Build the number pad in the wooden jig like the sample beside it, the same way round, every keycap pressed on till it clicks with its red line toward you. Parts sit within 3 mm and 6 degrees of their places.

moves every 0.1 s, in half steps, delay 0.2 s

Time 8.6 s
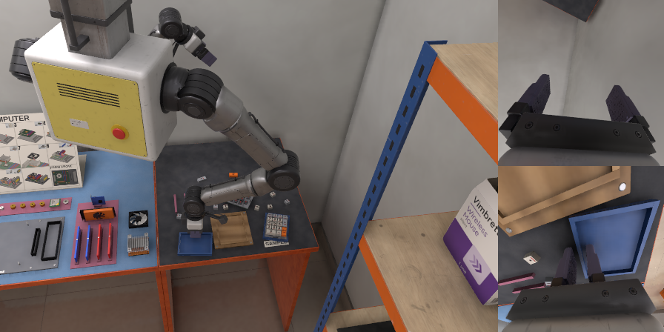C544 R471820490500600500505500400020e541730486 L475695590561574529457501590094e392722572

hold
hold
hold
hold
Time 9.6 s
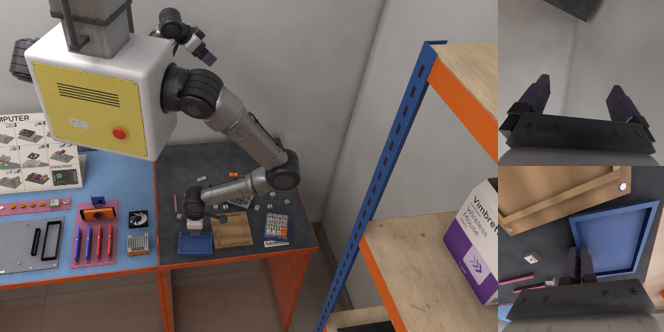C544 R471819490500600500505500400005e541729487 L475695590561574529457501590094e392722573

R547480510498546499500
R575490515498570499500
R589496518500584500500
R597500518500590500500
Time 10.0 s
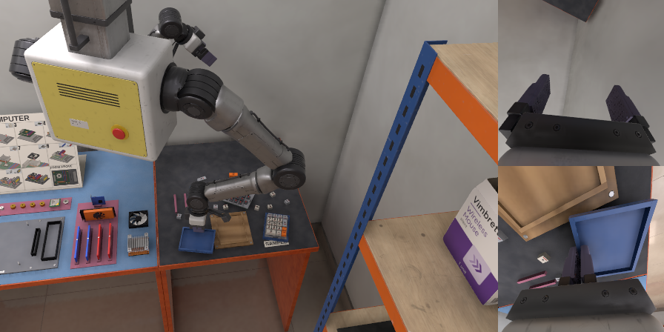C544 R478814491500600500482500402005e548723482 L475695590561574529457501590094e392722572

R599500521500592500500e538446469
R598498523500592500500e534450476
R592498521500588500500e529454478
R580500514498576499500
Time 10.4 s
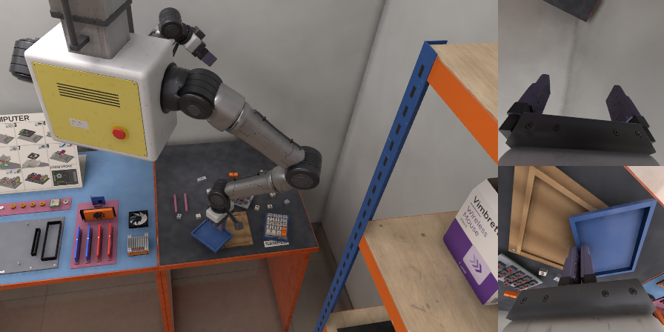C544 R498814495500600500426500432005e556712474 L475695590561574529457501590094e392722572

R559500512498558499500
R535504510500536500500
R520506505500518500500
R508506501500508500500
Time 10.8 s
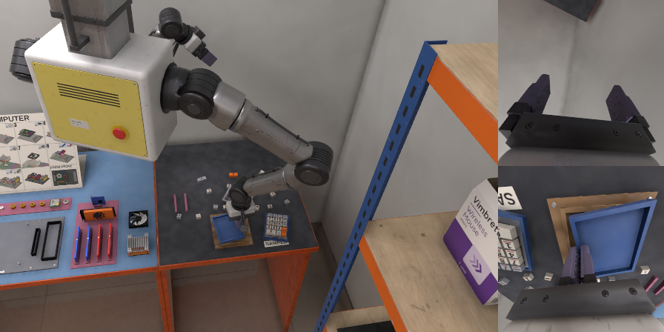C544 R513814499500600499403500476005e559707471 L475695590561574529457501590094e392722573

hold
hold
hold
R496504499
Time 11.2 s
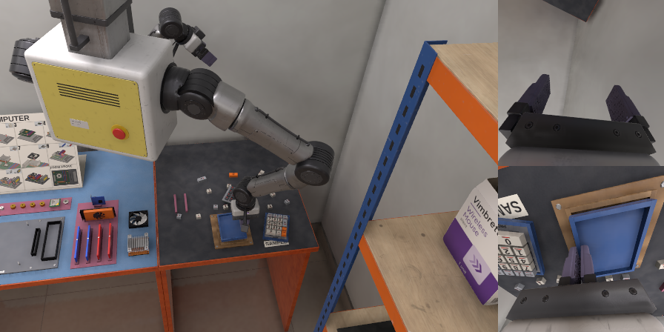C544 R515815499500600500402500482005e559707471 L475695590561574529457501590094e392722573

R494510500
R496512501
R500512500
R500512500
R500512500500498500510
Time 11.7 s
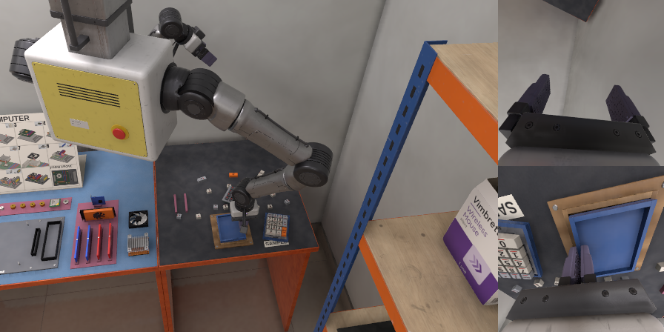C544 R514817499500600500402500481005e558709471 L475695590561574529457501590094e392722573

hold
R498502499500500500500
hold
hold
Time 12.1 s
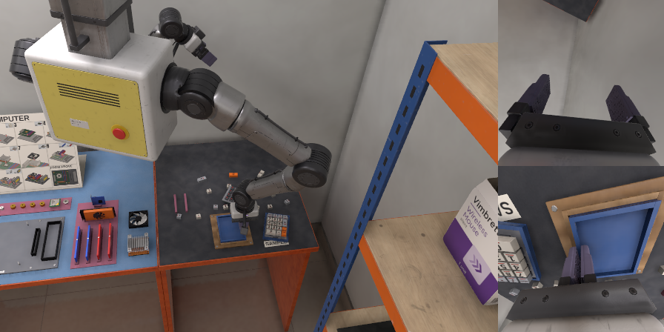C544 R514819499500600500402500481005e558709472 L475695590561574529457501590094e392722572

hold
hold
hold
R500484500
R501468504500496500540
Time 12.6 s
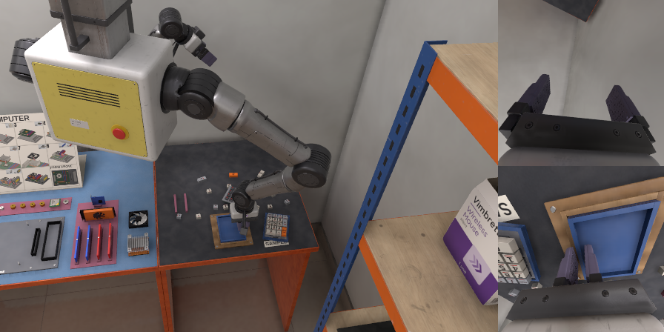C544 R514819499500600500402500481015e558710471 L475695590561574529457501590094e392722573

R500458523500478500540
R498462550500458500540
R494476578500436500540
R492492597500422500540
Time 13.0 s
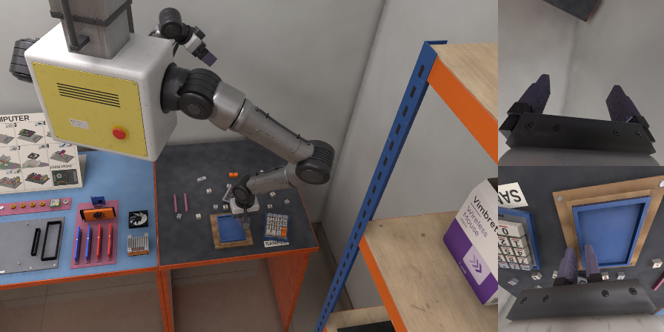C544 R514813502500600500404500471020e560706472 L475695590561574529457501590094e392722573

R492500603499414502540
R494500599499416502540e491510582
R495498583500428500533
R495498564500446500500
